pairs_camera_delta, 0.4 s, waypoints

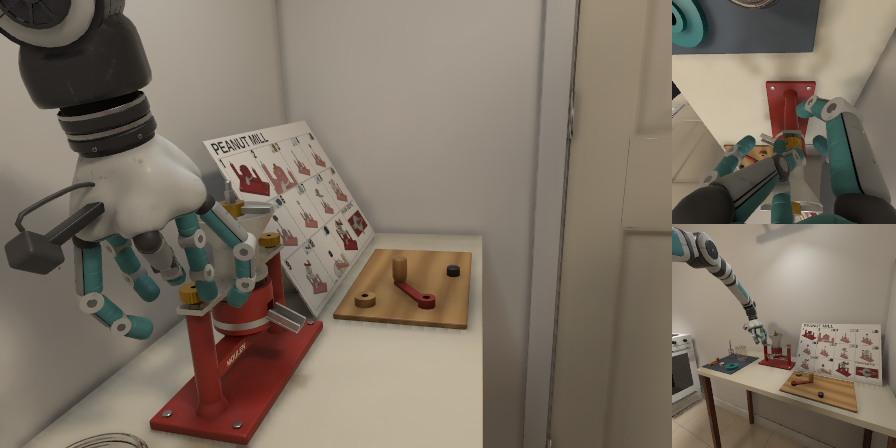R -136 67 421, 15 85 50, -35 -42 83, 52, tips 0 26 130, 35 -12 147, 28 38 147, -21 19 156, -45 -14 147. Base. Camera 320, -6 -96 -27

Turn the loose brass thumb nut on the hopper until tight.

position x=-21 y=-5 z=+21 rotation rx=-0.1 ry=-0.2 rz=+0.3 grip=-3 thumb thumb_x=+0 thumb_y=+0 thumb_z=+0 index index_x=+0 index_y=+0 index_z=+0 middle middle_x=+0 middle_y=+1 middle_z=+0 ring ring_x=+9 ring_y=+3 ring_z=-1 little little_x=+0 little_y=+0 little_z=+0 | base forward=+0 left=+0 turn_left=+0.1
